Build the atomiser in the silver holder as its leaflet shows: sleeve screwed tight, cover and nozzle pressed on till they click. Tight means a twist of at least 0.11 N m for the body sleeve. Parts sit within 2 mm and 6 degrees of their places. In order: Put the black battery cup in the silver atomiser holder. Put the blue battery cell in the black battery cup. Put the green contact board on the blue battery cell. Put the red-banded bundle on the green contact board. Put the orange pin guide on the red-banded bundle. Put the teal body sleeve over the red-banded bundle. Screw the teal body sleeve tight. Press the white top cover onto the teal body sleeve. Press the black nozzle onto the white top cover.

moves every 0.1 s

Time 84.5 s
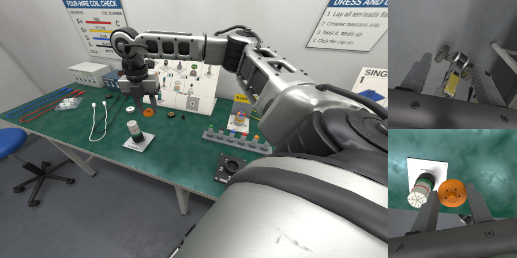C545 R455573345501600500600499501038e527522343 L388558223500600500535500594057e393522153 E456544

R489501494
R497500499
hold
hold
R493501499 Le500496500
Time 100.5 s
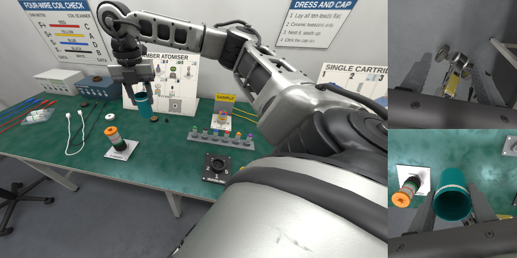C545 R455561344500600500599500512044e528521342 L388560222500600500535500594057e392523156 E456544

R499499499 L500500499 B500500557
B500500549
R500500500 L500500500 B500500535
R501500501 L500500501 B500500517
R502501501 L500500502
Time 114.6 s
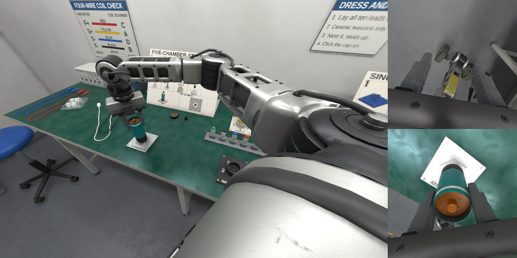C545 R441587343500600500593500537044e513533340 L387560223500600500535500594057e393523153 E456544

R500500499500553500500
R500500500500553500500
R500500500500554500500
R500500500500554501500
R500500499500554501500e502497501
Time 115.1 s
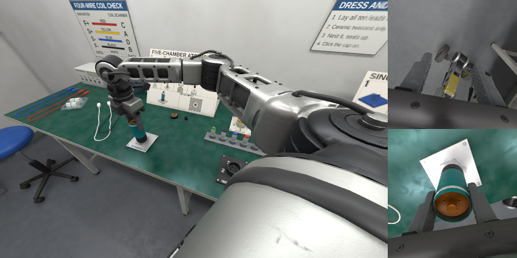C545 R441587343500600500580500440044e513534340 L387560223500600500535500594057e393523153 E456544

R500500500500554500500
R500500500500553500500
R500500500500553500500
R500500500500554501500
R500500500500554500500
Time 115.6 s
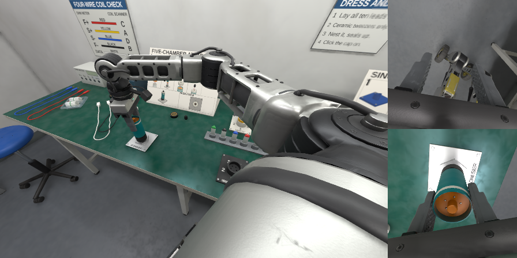C545 R441586343500600500491500400044e513533340 L387559223500600500535500594057e393522153 E456544

R500500500500554500500
R500500499500554500500
R500500500500553500500
R500500500500553500500
R500500500500554500500
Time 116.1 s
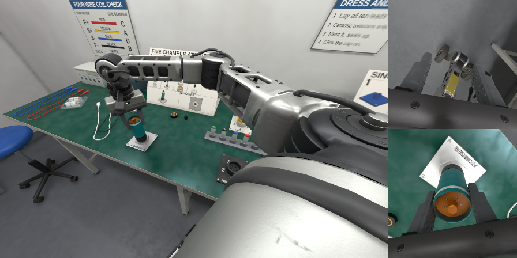C545 R441586343500600500410500456044e513533340 L387559223500600500535500594057e393522153 E456544

R500500500500554500500
R500500500500554500500
R500500500500554500500
R500500500500554500500
R500500500500553500500
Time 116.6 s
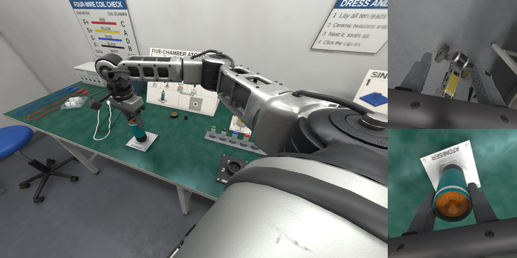C545 R441586343500600500416500554044e513534340 L387559223500600500535500594057e393522153 E456544

R500500500500553500500
R500500500500550500500
R500500500500531500500
R500500500500511500500
hold
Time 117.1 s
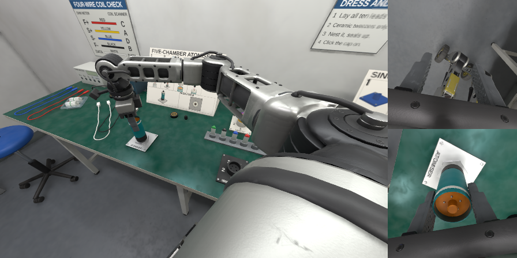C545 R441586343500600500468500595044e513535340 L387559223500600500535500594057e393522153 E456544

hold
R500500500500500500510
hold
hold
hold
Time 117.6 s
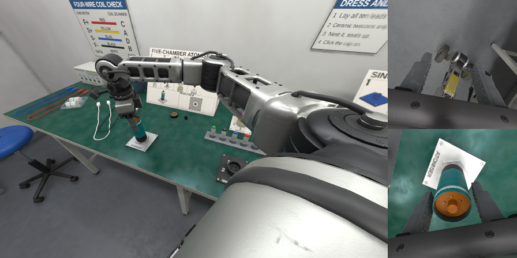C545 R441586343500600500469500595054e513535340 L387559223500600500535500594057e393522153 E456544

R500500500500496500500
R500500500500477500500
R500500500500457500500
R500499500500448500500
R500500500500447500500
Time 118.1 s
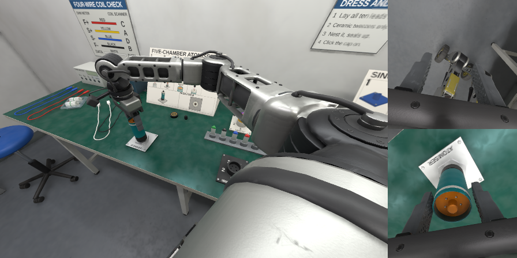C545 R441586343500600500424500565054e513535340 L387559223500600500535500594057e393522153 E456544

R500500500500447500500
R500500500500446500500
R500500500500446500500
R500500499500447500500e499496500
R500500500500447500500
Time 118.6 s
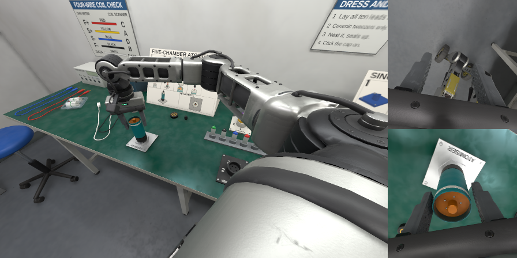C545 R441587343500600500408500460054e513535340 L387560223500600500535500594057e393523153 E456544

R500500500500446500500
R500501500500446500500
R500500500500447500500
R500500500500447500500
R500500500500446500500
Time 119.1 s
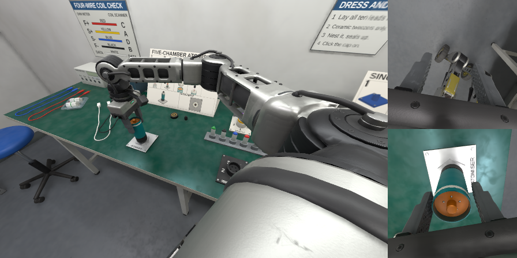C545 R441587343500600500486500401054e513534340 L387560223500600500535500594057e393523153 E456544

R500500500500446500500
R500500500500447500500
R500500500500447500500
R500500500500446500500
R500500500500446500500
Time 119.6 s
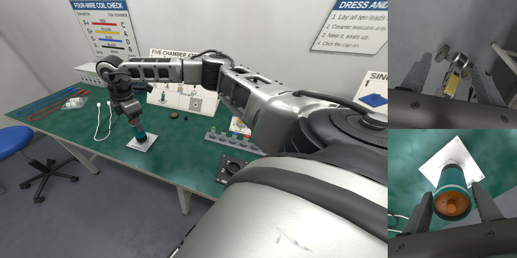C545 R441587343500600500570500429054e514534340 L387560223500600500535500594057e393523153 E456544

R500500500500447500500
R500500500500447500500
R500500500500446499500
R500500500500446499500
R500500500500447500500
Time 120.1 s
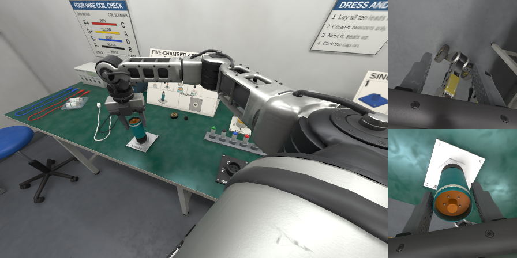C545 R441588342500600500595500533054e513534340 L387560223500600500535500594057e393523153 E456544

R500500500500447500500
R500500500500446500500
R500500500500446500500
R500499501500450500500
R500499500500469500500
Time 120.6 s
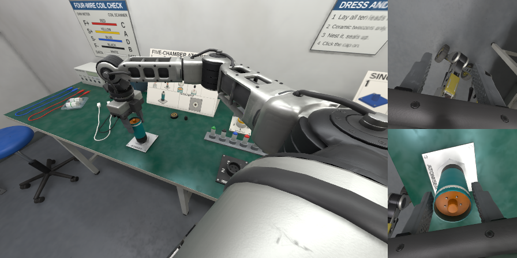C545 R441587343500600500528500596054e514533340 L387560223500600500535500594057e393523153 E456544

R500500500
hold
R500500500500500500482
R500500500
hold
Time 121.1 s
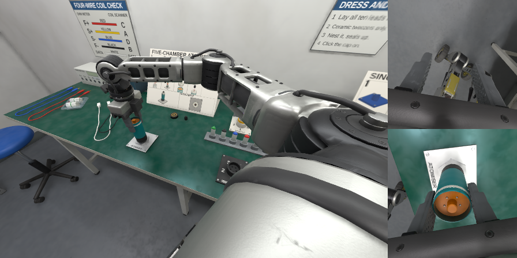C545 R441587343500600500524500597044e514533340 L387560223500600500535500594057e393523153 E456544

hold
R500500500500504500500
R500500500500523500500
R500500500500543500500
R500500500500552500500e498498500
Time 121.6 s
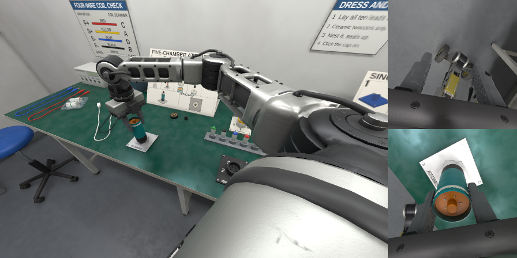C545 R441587343500600500563500577044e514534340 L387560223500600500535500594057e393523153 E456544

R500500500500553500500
R500500500500554500500
R500500500500554500500
R500500500500554500500
R500500500500553500500
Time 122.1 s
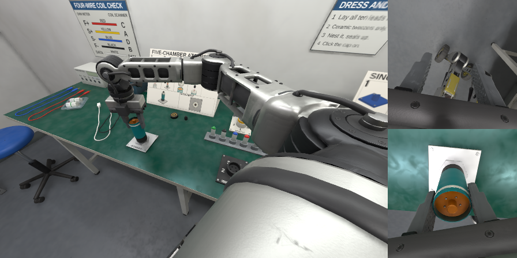C545 R441588343500600500599500486044e514534340 L387560223500600500535500594057e393523153 E456544

R500500500500553500500
R500500499500554500500
R500500499500554500500
R500500499500554500500
R500500500499554500500e500499500
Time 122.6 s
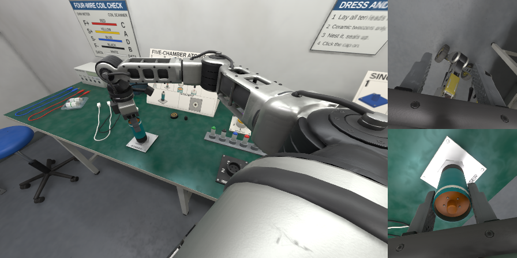C545 R441588343500600501540500408044e513534340 L387560223500600500535500594057e393523153 E456544

R500500500499553501500
R500500499500553501500
R500500499500554500500
R500500499499554500500
R500500499499554500500
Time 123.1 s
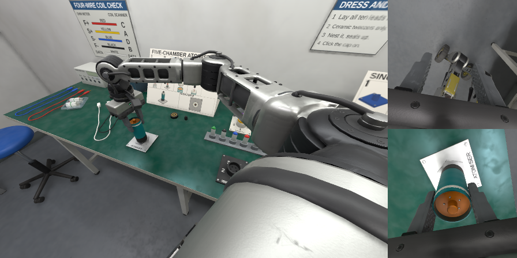C545 R441588343500600500442500418044e513534340 L387560223500600500535500594057e393523153 E456544

R500500499500554500500
R499500499500553500500
R499500500500553501500
R500500500500554501500e501497501
R500500500500554501500 Le500500500
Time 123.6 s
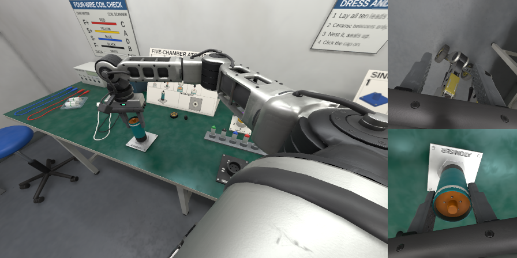C545 R441586343500600500400500507044e513533340 L387559223500600500535500594057e393522153 E456544

R499500500500554500500e500502499
R499500500500554500500 Le500498500
R500500500500554501500e500504500
R500500500500553501500
R500500500500550501500
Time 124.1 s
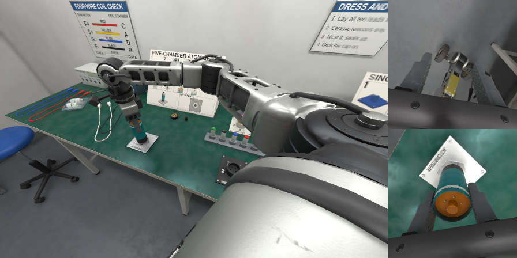C545 R441589343500600500453500588044e513537340 L387561223500600500535500594057e393523153 E456544

R500500500500531500500
R500500500500511500500
hold
hold
R500500500500499500510
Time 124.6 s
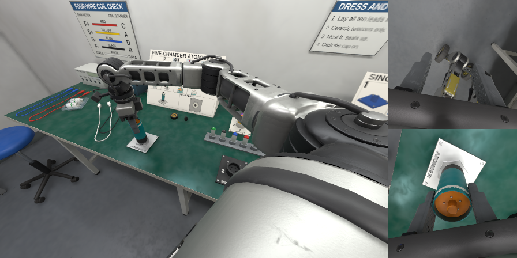C545 R441589343500600500470500595049e513537340 L387561223500600500535500594057e393523153 E456544

hold
R500500500500496500500
R500500500500478500500
R500500500500457500500
R500500501500448500500
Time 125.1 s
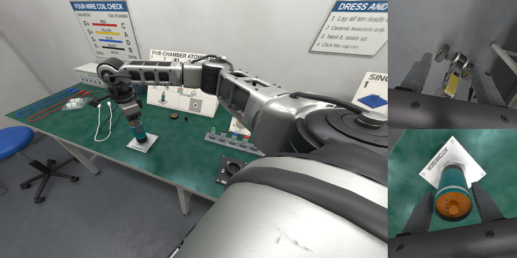C545 R441589342500600500432500573054e513537340 L387561223500600500535500594057e393523153 E456544

R500500500500447500500
R500500500500446500500
R500500500500446500500
R500500500500447500500
R500500500500446500500
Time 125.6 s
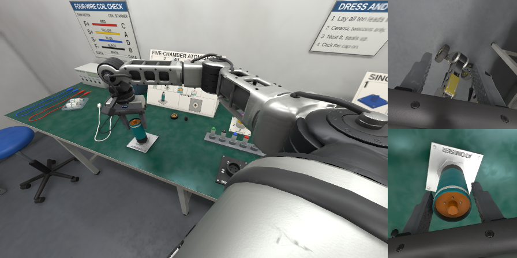C545 R441589343500600500402500480054e514536340 L387561223500600500535500594057e393523153 E456544

R500500500500446500500
R500500500500447500500
R500500500500446500500
R500500500500446500500
R500500500500447500500
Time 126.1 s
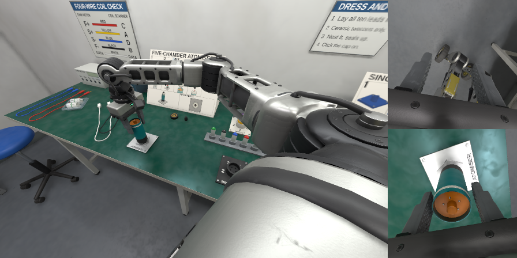C545 R441589343500600500466500406054e514536340 L387561223500600500535500594057e393523153 E456544

R500500500500446500500
R500500500500446500500
R500500500500446500500
R500500500500446500500
R500500500500447500500
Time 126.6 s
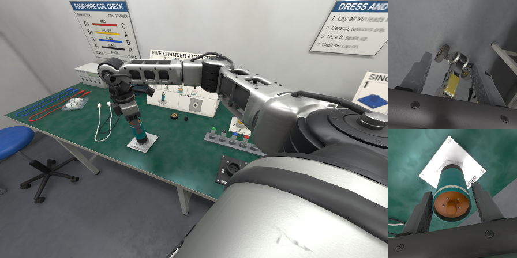C545 R441589343500600500563500422054e514535340 L387561223500600500535500594057e393523153 E456544

R500499500500447500500
R500499500500446500500
R500500500500446500500
R500501500500446500500
R500500500500446500500
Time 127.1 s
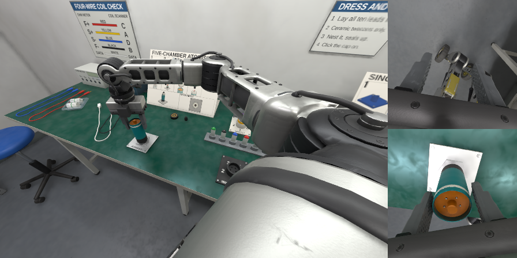C545 R441589343500600500599500513054e514535340 L387561223500600500535500594057e393523153 E456544

R500500500500447500500
R500500500500447500500
R500500500500446500500
R500500500500446500500
R500500500500450500500
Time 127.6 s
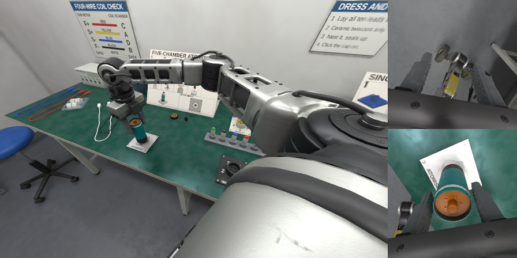C545 R441589343500600500549500587054e514534340 L387561223500600500535500594057e393523153 E456544

R500500500500469500500
hold
hold
R500500500500500500482
hold
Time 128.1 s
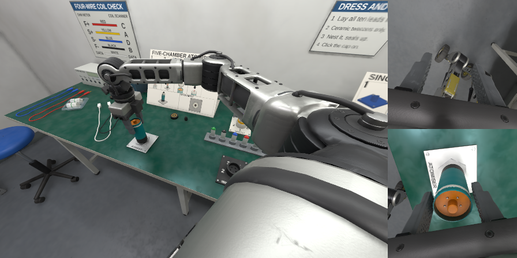C545 R441589343500600500524500597044e514534340 L387561223500600500535500594057e393523153 E456544

hold
hold
R500500500500504500500
R500500500500521500500
R500500500500539499500e500496500
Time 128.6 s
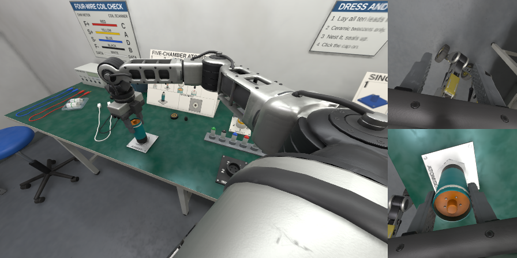C545 R441589343500600500545500590044e514534340 L387561223500600500535500594057e393523153 E456544

R500500500500547499500
R500500500500548500500
R500500500500549500500
R500501500500549500500
R500500500500549500500
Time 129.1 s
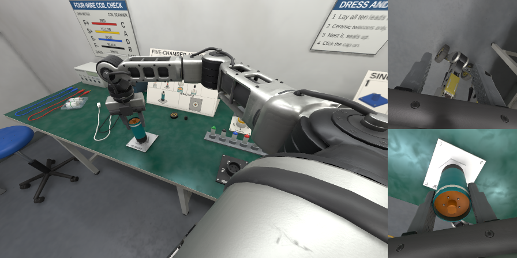C545 R441588343500600500598500518044e514533340 L387560223500600500535500594057e393523153 E456544

R500500500500549500500
R500500500500549500500
R500500499500549500500
R500500499500548500500
R500500500499548500500
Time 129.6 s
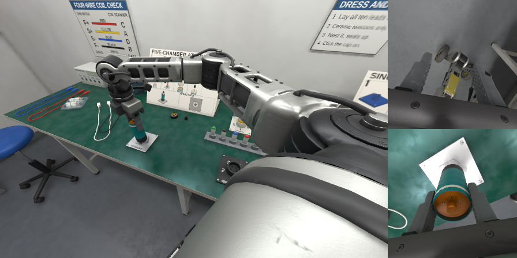C545 R441588343500600501574501432044e514533340 L387560223500600500535500594057e393523153 E456544

R500500500499549500500
R500500499500549500500
R500500499500549500500
R500500499499548500490
R500500500499541500500
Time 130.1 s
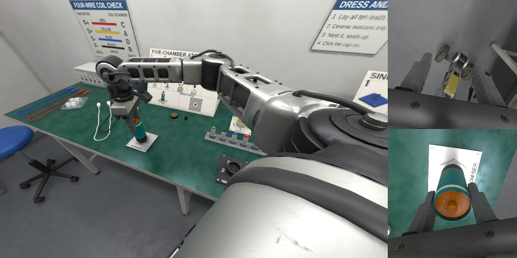C545 R441588343500600500493500400044e513534340 L387560223500600500535500594057e393523153 E456544

R500500499500534500500
R500500500500532500500
R500501500500530500490
R500501500499519500490
R500501500499508500490
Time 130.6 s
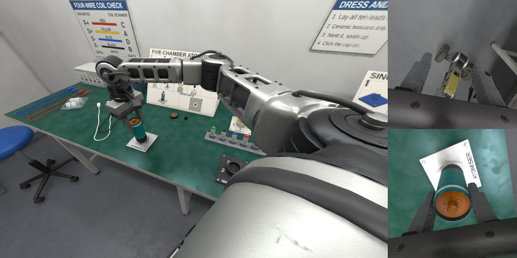C545 R441588343500600500451500413045e513534340 L387560223500600500535500594057e393523153 E456544

hold
hold
hold
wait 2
R500501500500501500513
hold
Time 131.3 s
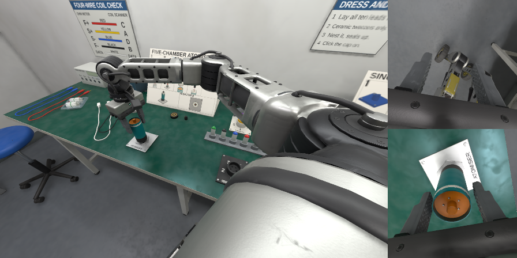C545 R441588343500600500450500413057e513534340 L387560223500600500535500594057e393523153 E456544

hold
R500499500
R500499500500491500500
R500499500500473500500
R500500500500460500500
R500500500500456500500
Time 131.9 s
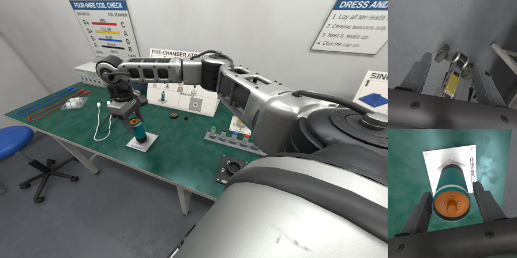C545 R441588343500600500483500401057e513534340 L387560223500600500535500594057e393523153 E456544

R500500500500456500500
R500500500500456500500
R500500500500456500500
R500500500500456500500
R500500500500456500500
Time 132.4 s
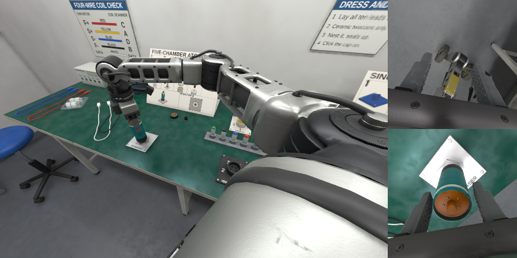C545 R441588343500600500555500417057e513534340 L387560223500600500535500594057e393523153 E456544

R500500500500456500500
R500495500500466500500
R500487500500484500500
R500475500
R501464501
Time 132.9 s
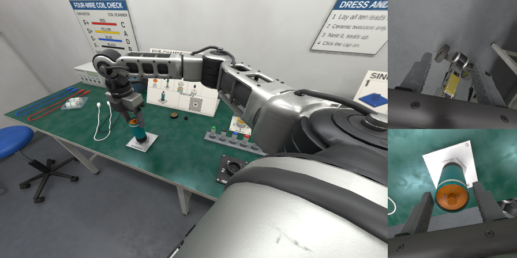C545 R441582343500600501591500459057e514531340 L387560223500600500535500594057e393523153 E456544

R507467508499500500512
R517480520
R526493530
R530499535
R531501537
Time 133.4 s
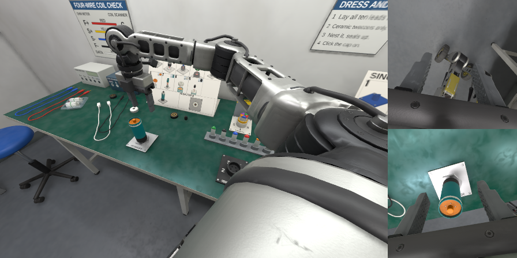C545 R452572354500600500591500459069e522527342 L387560223500600500535500594057e393523153 E456544

R531502538
R531502537
R532502537
R531503536
R529505535
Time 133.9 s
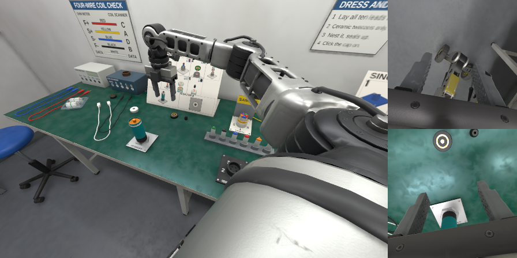C545 R469573375500600499591500459069e533528344 L387560223500600500535500594057e393523153 E456544

R523513528
R514525517
R506529507
R502524502
R500515500
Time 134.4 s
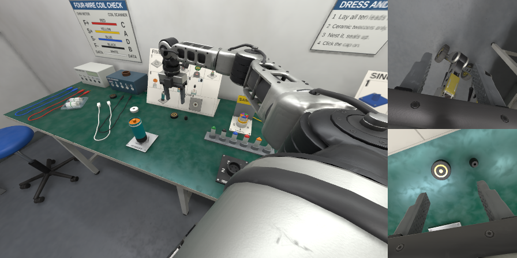C545 R476585383500600499591500459069e536533344 L387560223500600500535500594057e393523153 E456544

R500507500
hold
hold
hold
B500500503
B500500513
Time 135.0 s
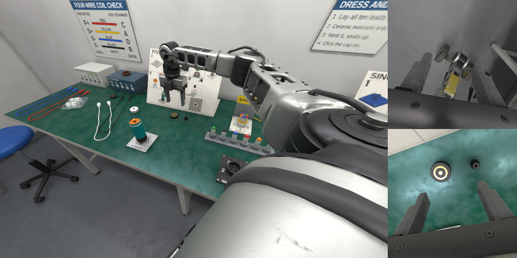C545 R476587383500600500591500459069e536533344 L387560223500600500535500594057e393523153 E456544

B500500528
R499499499 B500500542
R498499499 L500500499 B500500553
L500500499 B500500562
R499500500 L500500499 B500500568
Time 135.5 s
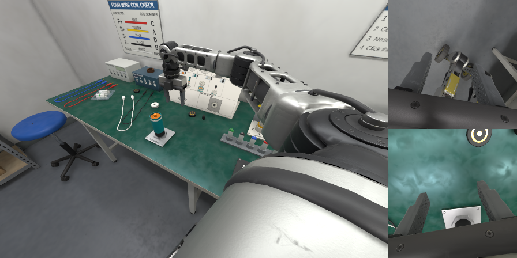C545 R475586383500600500591500459069e536533344 L387560222500600500535500594057e393523153 E456544

B500500571
B500500571
B500500569
B500500563
B500500554
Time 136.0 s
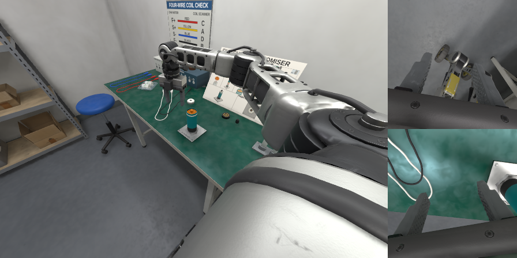C545 R475586383500600500591500459069e536533344 L388560222500600500535500594057e394523153 E456544

B500500543
B500500530
R501500501 L500500501 B500500516
R502500501 B504500501
L500500501 B515500485
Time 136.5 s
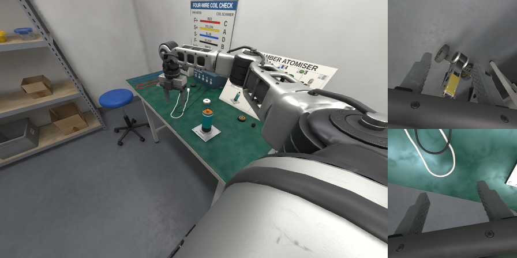C544 R476586384500600500591500459069e536533344 L387560223500600500535500594057e393523153 E456544

B530499469
R500502502 L499501503 B543498456
B552498448
R501501500 L500500502 B555498445
B552497447
